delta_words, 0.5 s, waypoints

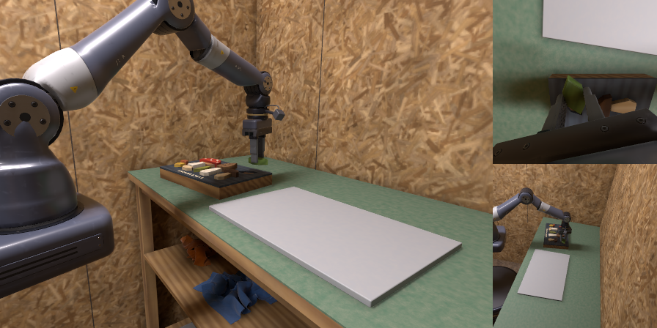R 35 188 942, 0 100 0, -49 0 -87, 30. Camera 286, 0 22 98, 100 0 0

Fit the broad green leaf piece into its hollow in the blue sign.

R left 29 down 12 away 34 ccw 15 close 9
